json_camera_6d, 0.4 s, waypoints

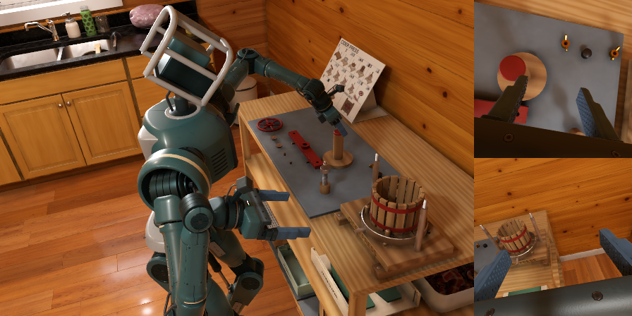R 118 117 901, 95 5 32, 25 52 -82, 110. L 385 -111 1606, 57 61 55, 23 52 -82, 62. Base. Camera 1047, -10 -83 -55
{"right": {"position": [0.118, 0.117, 0.901], "rotation": [0.205, -0.855, -0.477, 0.249, 0.517, -0.819], "gripper": 0.110}, "left": {"position": [0.385, -0.111, 1.606], "rotation": [0.789, -0.593, -0.160, 0.227, 0.524, -0.821], "gripper": 0.062}, "base": [0.000, 0.000, 0.000]}

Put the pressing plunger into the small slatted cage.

{"right": {"position": [0.118, 0.117, 0.901], "rotation": [0.206, -0.855, -0.477, 0.248, 0.517, -0.819], "gripper": 0.110}, "left": {"position": [0.384, -0.133, 1.667], "rotation": [0.772, -0.627, -0.104, 0.302, 0.506, -0.808], "gripper": 0.062}, "base": [0.000, 0.000, 0.000]}
